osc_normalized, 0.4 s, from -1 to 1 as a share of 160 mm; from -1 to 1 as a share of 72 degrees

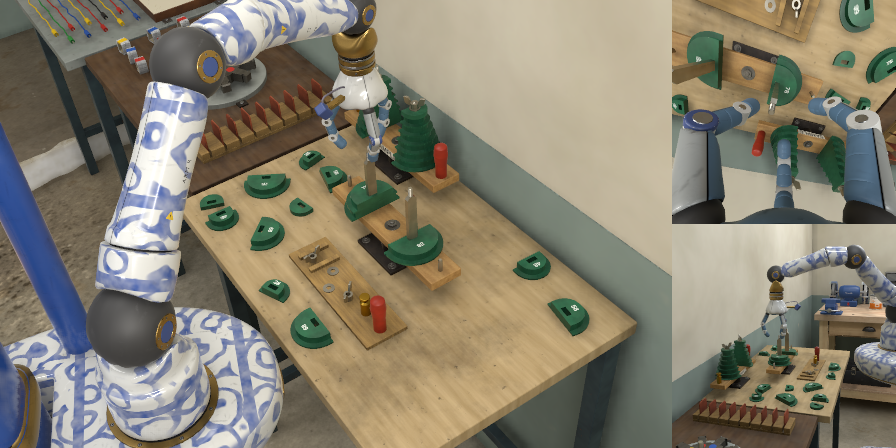R 457 381 195, 0 0 -100, -11 99 0, 63, tips 0 -39 146, 34 20 146, -34 20 146. Base. Camera 242 -750 1040, 10 74 -67, 97 -21 -10

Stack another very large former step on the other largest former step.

[-0.289, 0.277, -0.030, 0.001, -0.004, -0.286, 0.05, 0.000, -0.018, 0.000, 0.011, 0.010, 0.000, -0.012, 0.005, 0.000, 0.000, 0.000, 0.000]
